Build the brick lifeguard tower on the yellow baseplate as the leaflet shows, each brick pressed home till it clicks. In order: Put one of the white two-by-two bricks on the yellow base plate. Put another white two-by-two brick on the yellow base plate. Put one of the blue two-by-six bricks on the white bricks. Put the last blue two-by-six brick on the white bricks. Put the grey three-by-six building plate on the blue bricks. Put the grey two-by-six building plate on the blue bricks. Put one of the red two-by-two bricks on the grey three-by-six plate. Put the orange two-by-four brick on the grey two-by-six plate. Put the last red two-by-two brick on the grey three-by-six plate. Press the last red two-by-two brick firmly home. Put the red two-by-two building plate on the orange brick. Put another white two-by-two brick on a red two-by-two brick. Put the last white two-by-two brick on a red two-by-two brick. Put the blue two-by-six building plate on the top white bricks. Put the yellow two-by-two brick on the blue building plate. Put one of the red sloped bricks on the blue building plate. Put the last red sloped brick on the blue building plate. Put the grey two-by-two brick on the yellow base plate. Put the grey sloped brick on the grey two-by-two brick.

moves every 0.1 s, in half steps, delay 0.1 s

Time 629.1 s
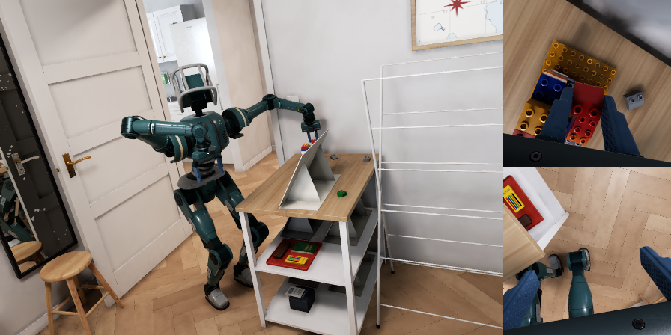C519 R426636630500600501425500434110e353568639 L564661793511596524596495474030e510599834

L456510511507524505500
L477508505504512504500
hold
L500500500
hold
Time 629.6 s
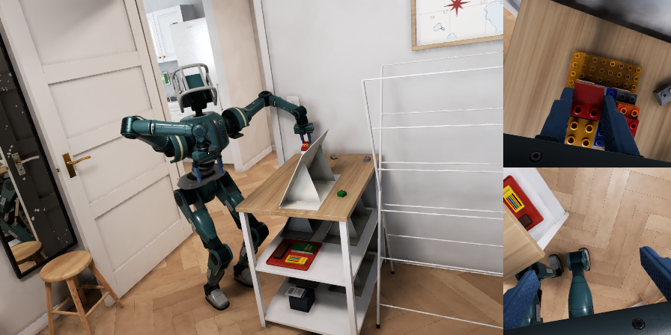C519 R427636630500600500425500434110e353568639 L556663795511596527591501459030e505593837

hold
L500502497500500497500
L499502493
L499504496
L500506497
L500506500
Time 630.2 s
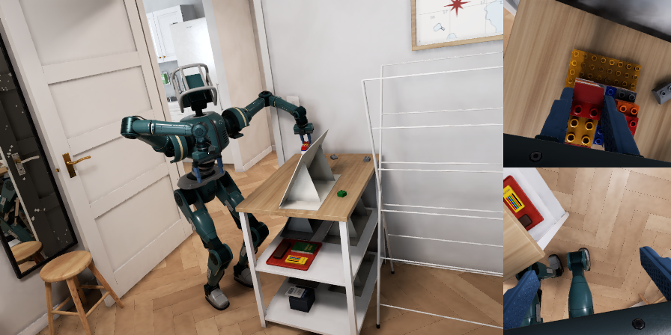C519 R426636630500600500425500434110e353568639 L556663794513595527591499459030e505593837

L500504500
hold
L500502503
L499504501
hold
L499504499
